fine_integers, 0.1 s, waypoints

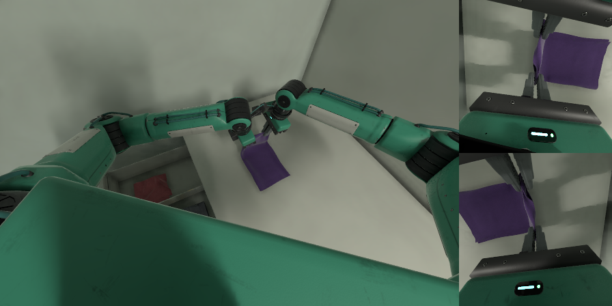R 620 -4 893, 5 22 -97, 77 61 18, 5. L 559 65 896, 30 -11 -95, -78 -60 -18, 8. Base. Head 14 57. Camera 124 18 1481, 52 13 -84, 24 -97 0
61963,-425,89290,-13288,-27750,-3390,461,55912,6531,89578,-27347,13841,-5029,775,0,0,0,2472,9976

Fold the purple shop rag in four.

60504,-1820,89612,-13291,-27897,-4273,204,54613,5320,89830,-26766,13686,-5322,812,-15,11,9,2357,9941
